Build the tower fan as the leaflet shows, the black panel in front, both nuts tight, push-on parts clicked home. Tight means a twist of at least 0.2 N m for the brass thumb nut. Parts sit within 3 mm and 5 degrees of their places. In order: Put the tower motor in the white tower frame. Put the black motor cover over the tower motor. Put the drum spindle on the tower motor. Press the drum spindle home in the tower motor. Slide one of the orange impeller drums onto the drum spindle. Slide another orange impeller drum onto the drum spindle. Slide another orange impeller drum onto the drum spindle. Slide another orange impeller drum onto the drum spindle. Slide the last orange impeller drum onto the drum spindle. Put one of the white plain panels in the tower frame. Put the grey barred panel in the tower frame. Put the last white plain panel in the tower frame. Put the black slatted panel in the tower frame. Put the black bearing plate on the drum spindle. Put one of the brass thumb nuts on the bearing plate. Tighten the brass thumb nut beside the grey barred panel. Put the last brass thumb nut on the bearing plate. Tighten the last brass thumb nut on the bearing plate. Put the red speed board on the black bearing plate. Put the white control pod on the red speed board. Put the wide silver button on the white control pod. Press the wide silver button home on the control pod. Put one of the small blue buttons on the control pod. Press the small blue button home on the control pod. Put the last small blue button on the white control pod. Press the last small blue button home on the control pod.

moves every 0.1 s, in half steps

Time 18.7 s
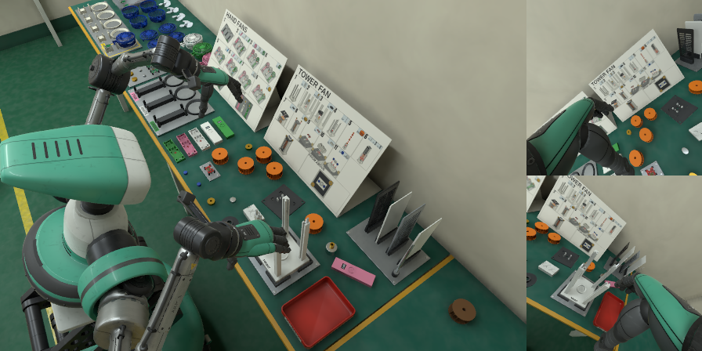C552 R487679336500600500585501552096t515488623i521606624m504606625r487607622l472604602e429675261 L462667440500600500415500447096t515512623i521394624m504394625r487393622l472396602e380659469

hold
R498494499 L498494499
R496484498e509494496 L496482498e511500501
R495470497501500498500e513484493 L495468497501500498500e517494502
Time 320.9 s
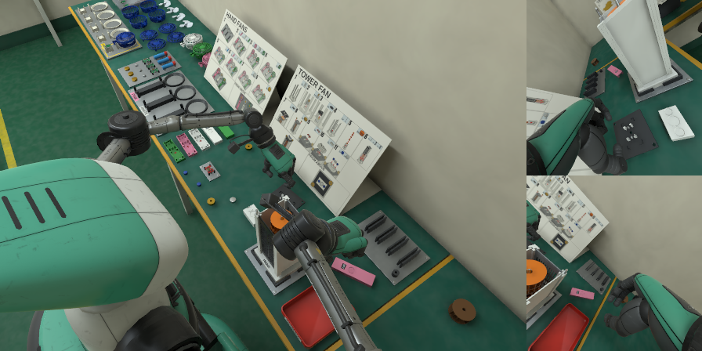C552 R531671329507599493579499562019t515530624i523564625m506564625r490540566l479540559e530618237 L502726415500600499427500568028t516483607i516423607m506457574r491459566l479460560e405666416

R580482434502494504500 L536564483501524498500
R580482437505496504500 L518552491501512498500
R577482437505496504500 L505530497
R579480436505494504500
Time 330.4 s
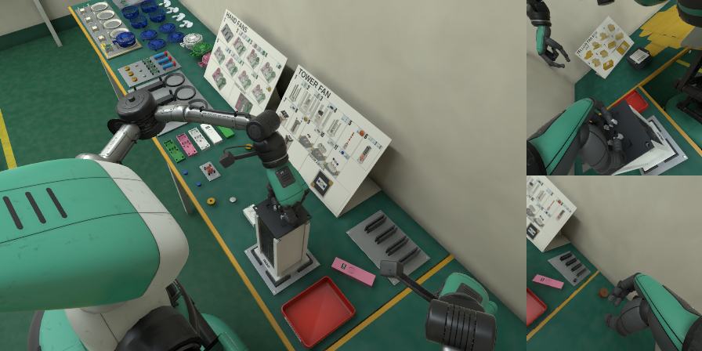C552 R569664299500600500573500568019t515530624i523564625m506564625r490540566l478539560e521647210 L502684363497600502447496585016t518475607i517433608m506455563r490457556l478458551e417650415

L499510502
L499512502
L500512500
L500512500
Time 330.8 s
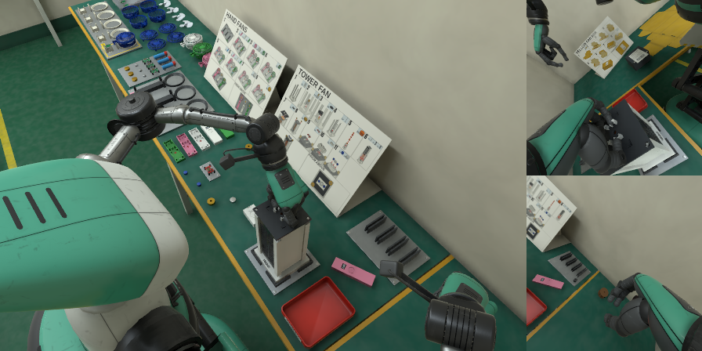C552 R568663299500600500573500568019t515530624i523564625m506564625r490540566l478539560e521647210 L501687363497600502447497585016t518475607i517433608m506455563r490457556l478458551e417651415

L500510500
L500510500
L498510499
L498510499
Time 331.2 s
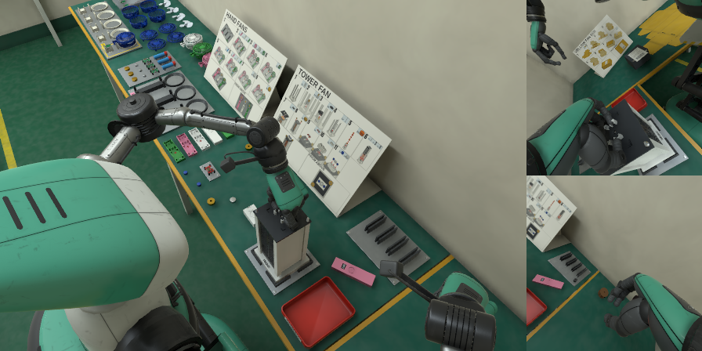C552 R568663299500600500573500568019t515530624i523564625m506564625r490540566l478539560e521647210 L501689363497600502447496585016t518475607i517433608m506455563r490457556l478458551e417652415

L500510500
L499512502
L499510502i501508498
hold
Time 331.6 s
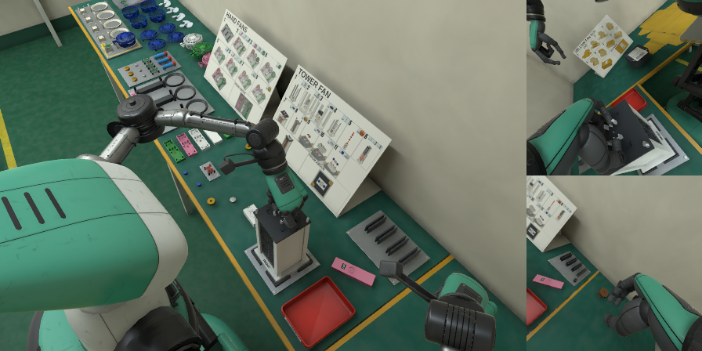C552 R568663299500600500573500568019t515530624i523564625m506564625r490540566l478539560e521647210 L501690363497600502447497585016t517474606i517433607m506455563r490457556l478458551e416653415

L500500500500500500500
hold
hold
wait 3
L499500502502500501500t500496499i501504499
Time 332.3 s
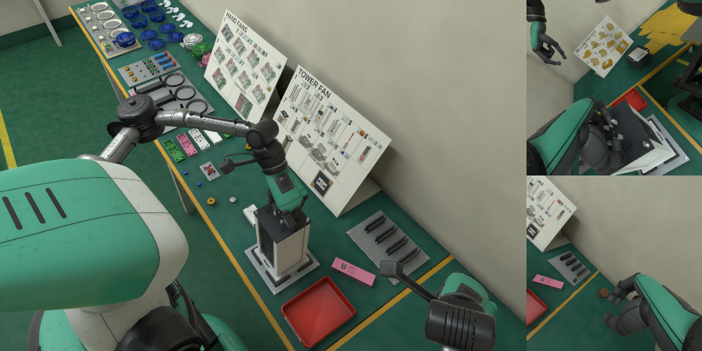C552 R568663299500600500573500568019t515530624i523564625m506564625r490540566l478539560e521647210 L502690363498600501447498585016t517474607i517433607m506455563r490457556l478458551e416653415

Lt499500500i500501500
L499498502t500501500i500499500
L499496502t500502500i500498500
L500486500t500503500i500498500
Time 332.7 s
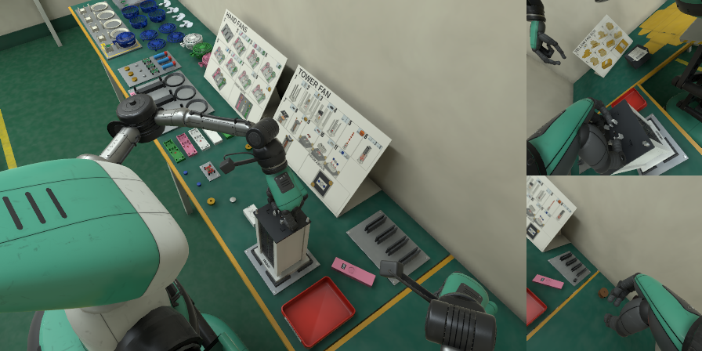C552 R569664299500600500573500568019t515530624i523564625m506564625r490540566l478539560e521647210 L501689363497600502447497585018t517476607i517431608m506455563r490457556l478458551e416652415

L498472499t500503500i500498500
L497448500t499507500i499492499m500501504r500502503l500501503
L495430506500498500500i499493500m500500506r500503504
L477438533500490500500m500500506r500502506l501502506
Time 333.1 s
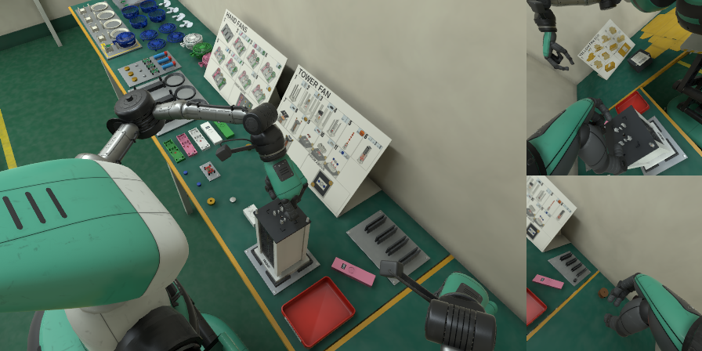C552 R569663299500600500573500568019t515530624i523564625m506564625r490540566l478539560e521647210 L500678364497600502446497584029t516483607i516424608m506455568r490460559l478459554e417649415

L458456562500480500500t500501500m500500506l501501503e439480513
L445472580500474500500m500501505l500500503e413488516
L440480586498470499500r500500502l500500502e407496510
L440486589500470500500r500500502e410502504
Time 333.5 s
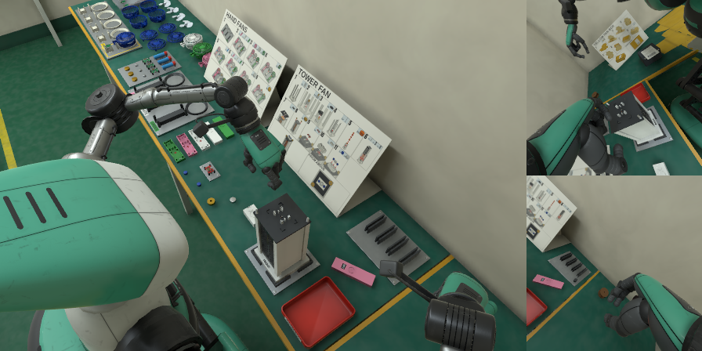C552 R568663300500600500573500568019t515530624i523564625m506564625r490540566l478539560e521647210 L489672382498600501430498571029t516484607i516423608m506456573r490460564l478460558e400647418

L442486587500470500500m500500501r500500502e413498497
L442486584500470500500r500500502l501500501
L440486586500470500500
L442488587500470500500
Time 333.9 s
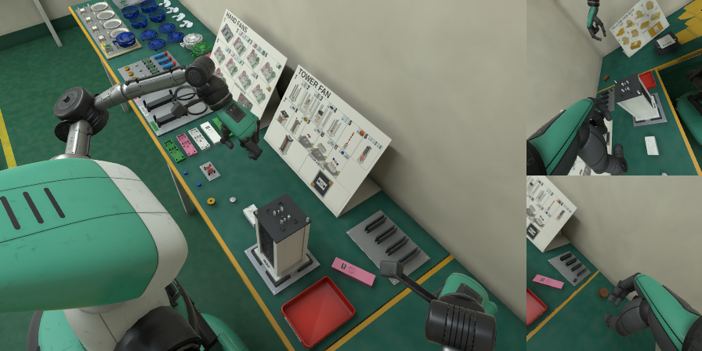C552 R568664299500600500573500568019t515530624i523564625m506564625r490540566l478539560e521647210 L476669400498600501416498554029t516484607i516423608m506456574r490460566l479460559e381647416

L442486587500470500500l500501501
L442488587500470500500
L442486587500470500500
L442486584500470500500
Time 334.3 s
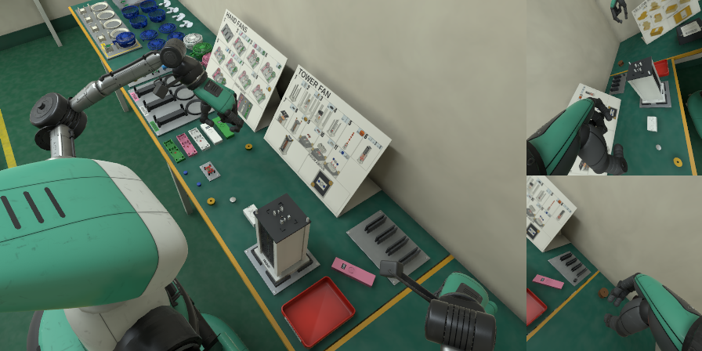C552 R568663299500600500573500568019t515530624i523564625m506564625r490540566l478539560e521647210 L463666419499600500406499533029t516484607i516423608m506456574r490460566l478461560e368647412

L442486584500470500500
L448488577500474500500
L458490564502478501500
L470492545502484501500
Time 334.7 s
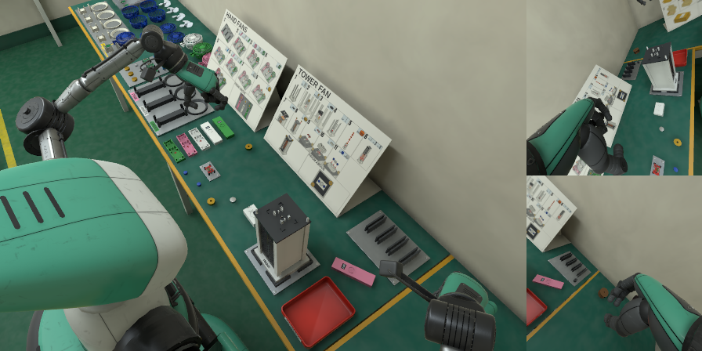C552 R568663299500600500573500568019t515530624i523564625m506564625r490540566l478539560e521647210 L453664434499600500401499515029t516484607i516423608m506456574r490460566l478461560e361647409

L481496528500492500500
L491498513500496500500
hold
hold
hold
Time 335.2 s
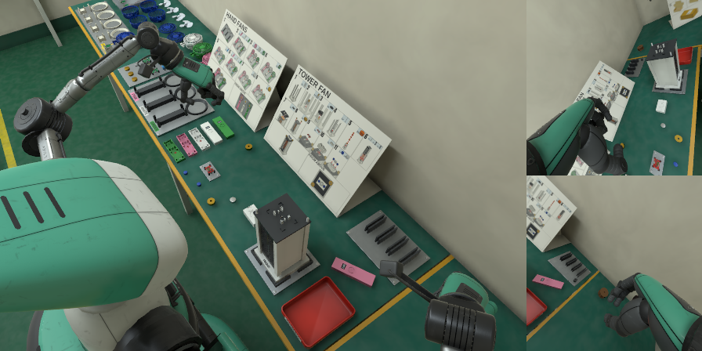C552 R568663299500600500573500568019t515530624i523564625m506564625r490540566l478539560e521647210 L451664437499600499401499512029t516484607i516423608m506456574r490460566l478461560e360647408

B499504499
B499511498
B498518496
B496525494
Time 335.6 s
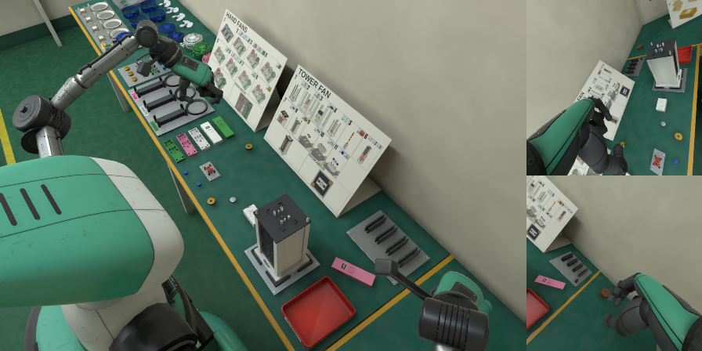C552 R566664301500600500573500568019t515530624i523564625m506564625r490540566l478539560e517647212 L450663439499600500401499513029t516484607i516423608m506456574r490460566l478461560e358647411

B495532493
B495538492
B494543490
B494548489
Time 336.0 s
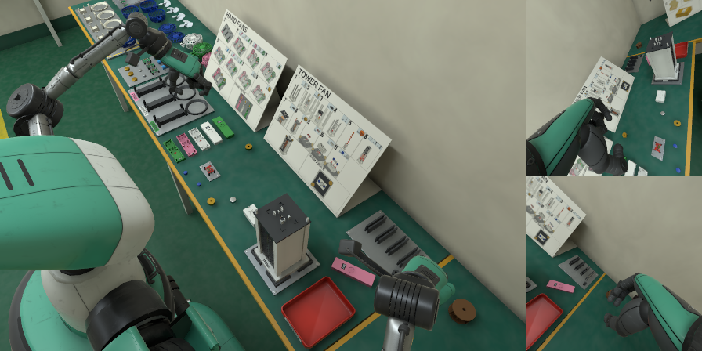C552 R554664308500600500575500566019t515530624i523564625m506564625r490540566l478539560e503647220 L441664449499600500401499516029t516484607i516423608m506456574r490460566l478461560e348647424

B494551489
B493554488
B492555488
B492556488
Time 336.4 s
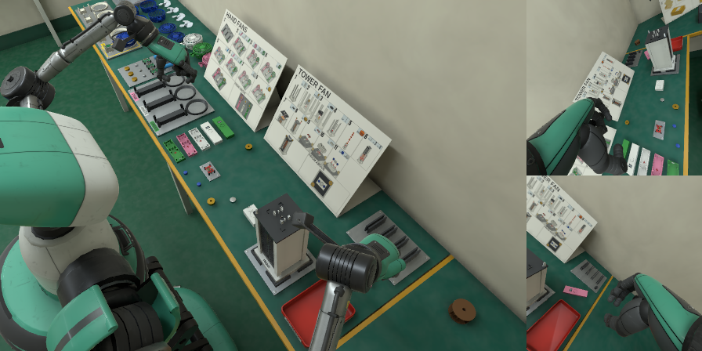C552 R537664320500600500577500563019t515530624i523564625m506564625r490540566l478539560e483647233 L429664464499600500402499519029t516484607i516423608m506456574r490460566l478461560e336647442

B493555488
B493553488
B493550489
B494547489
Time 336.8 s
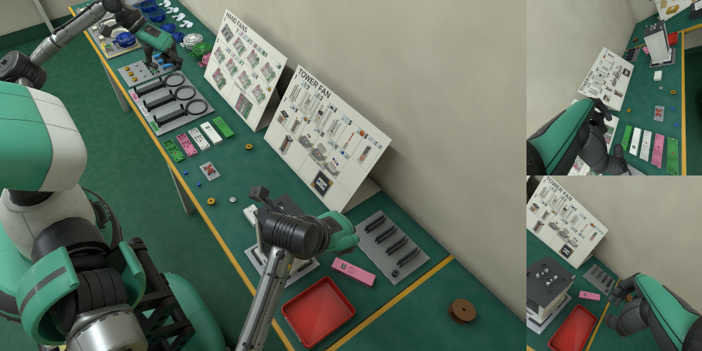C552 R520663331500600500579500561019t515530624i523564625m506564625r490540566l478539560e464647246 L417664480499600500403499522029t516484607i516423608m506456574r490460566l478461560e324647460

B495542490
B495536492
B495530494
B497523495
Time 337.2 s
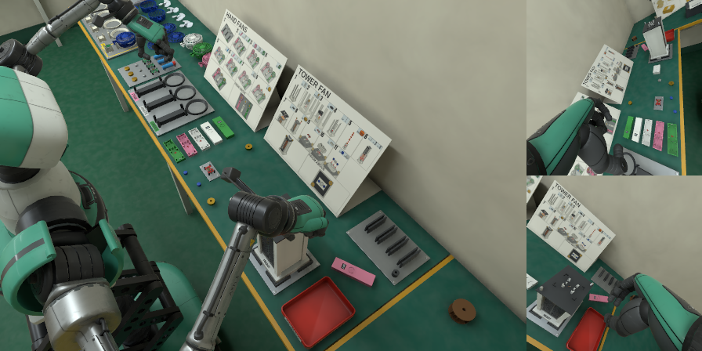C552 R509663340500600500581500559019t515530624i523564625m506564625r490540566l478539560e451647256 L410664491499600499403499525029t516484607i516423608m506456574r490460566l478461560e316647473

B498516496
B499508498
hold
hold
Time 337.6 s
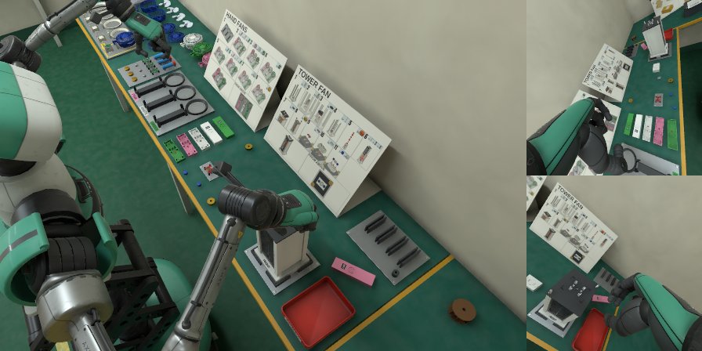C552 R506663342500600500581500558019t515530624i523564625m506564625r490540566l478539560e447647259 L408664494499600499403499526029t516484607i516423608m506456574r490460566l478461560e314647477

hold
hold
hold
hold
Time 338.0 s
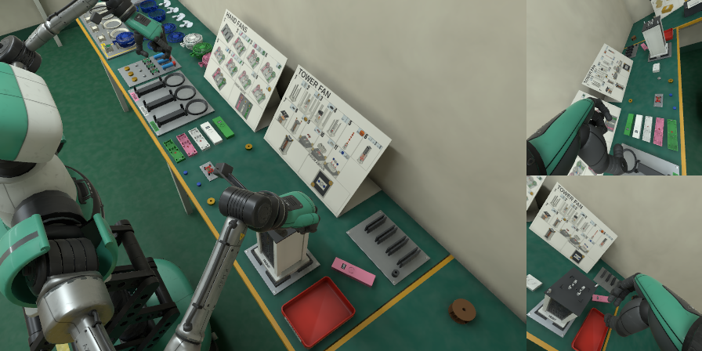C552 R506663342500600500581500558019t515530624i523564625m506564625r490540566l478539560e447647259 L408664493499600500403499526029t516484607i516423608m506456574r490460566l478461560e314647477

hold
R498502503t500499500i500501500m500501500
R480510523500498500500t500494500i500506500m500506500
R461518546500496500500t500493500i500507500m500507500
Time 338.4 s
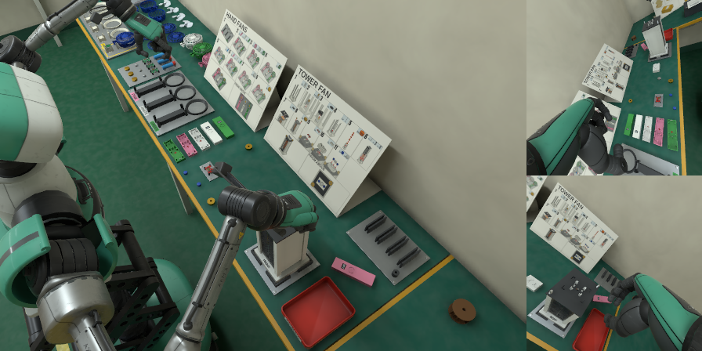C552 R505664344500600500581500559023t515528624i523566625m506566625r490540566l478539560e448647259 L408664493499600500403499526029t516484607i516423608m506456574r490460566l478461560e314647477

R445524564500496500500m500505500
R436528573500494500500
R434532577500494500500
R436534578502494501500
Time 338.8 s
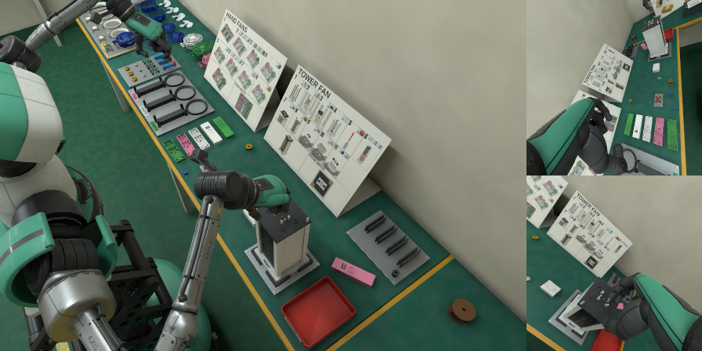C552 R492670359501600499579500562033t515523624i523571625m506571625r490540566l478539560e452642263 L408664493499600500403499526029t516484607i516423608m506456574r490460566l478461560e314647477

R438538574502494501500e528462537
R437544572502494501500e530462543
R440550568500494500500e532462549
R442556568500494500500
